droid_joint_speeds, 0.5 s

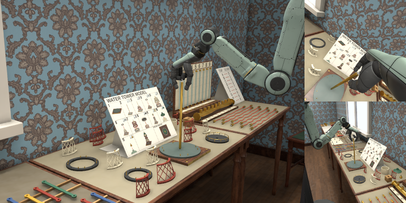R joints -34 3 126 -10 -93 13, 482 245 1091, 0 0 -100, 96 29 0, 19, tips 20 29 148, 20 83 150, 8 53 90, -13 48 79. Torso joints 828. Base. Camera -621 1232 1348, 78 -58 -22, -59 -80 1

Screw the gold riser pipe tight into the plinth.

[0.00, -0.01, -0.01, 0.00, 0.02, 0.00, 0.88, 0.000, 0.007, 0.000, 0.000, -0.008, 0.000, 0.000, 0.000, 0.000, 0.000, 0.000, 0.000, 0.000, 0.000, 0.000, 0.000]
